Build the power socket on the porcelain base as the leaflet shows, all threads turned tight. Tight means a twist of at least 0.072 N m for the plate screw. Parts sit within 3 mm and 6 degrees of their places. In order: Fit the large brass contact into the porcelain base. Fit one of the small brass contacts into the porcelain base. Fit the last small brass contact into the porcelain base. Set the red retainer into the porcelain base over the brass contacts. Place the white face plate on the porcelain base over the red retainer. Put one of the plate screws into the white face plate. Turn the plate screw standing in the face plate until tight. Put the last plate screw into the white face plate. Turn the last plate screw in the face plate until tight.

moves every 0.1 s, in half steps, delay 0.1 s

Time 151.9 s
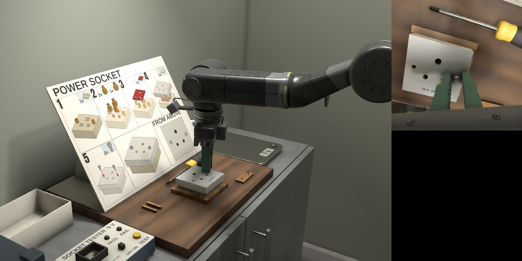C521 R511620491500600500519500598018e587544441

R502498499500470500500
R502498499500442500500
R503496501500414500500
R503496501500392500500
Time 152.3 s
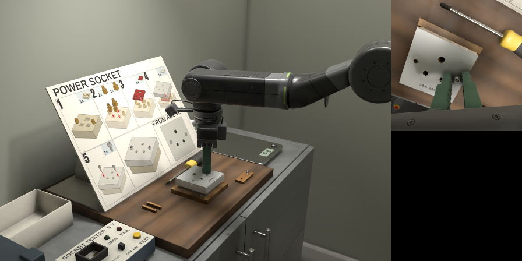C521 R511620491500600500496500600015e587544441

R502498499500384500500
R502498499500384500500
R502496499500384500500
R504496499500384500500
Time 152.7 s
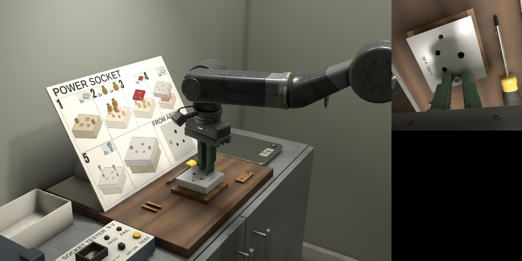C521 R511620491500600500422500563015e587544441

R504498499500384500500
R502498499500384500500
R503498501499384498500
R503498501499382498500
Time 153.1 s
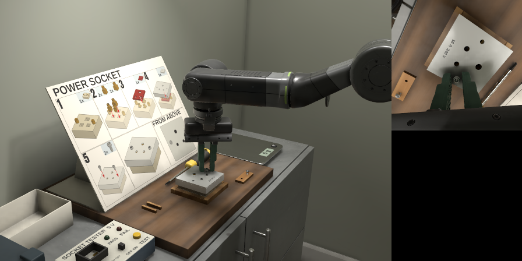C521 R511620491500600500402500480015e587543441

R502498499500382500500
R502498499500384500500
R502498499500384500500
R502498499500384500500
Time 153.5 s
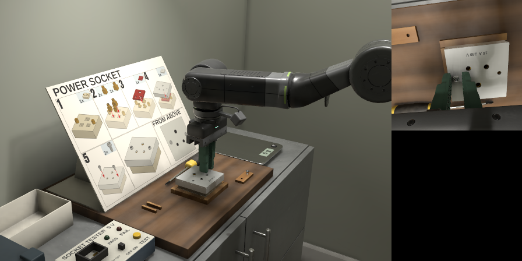C521 R511620491500600500454500411015e587544441

R502498499500384500500
R503498501500384500500
R503498501500384500500
R504498499500384500500
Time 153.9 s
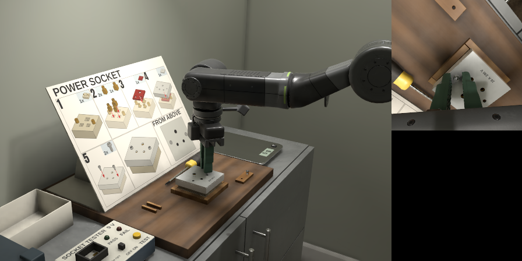C521 R511620491500600500540500408015e587544441

R504498499500382500500
R502498499500382500500
R502498499500384500500
R502498499500384500500
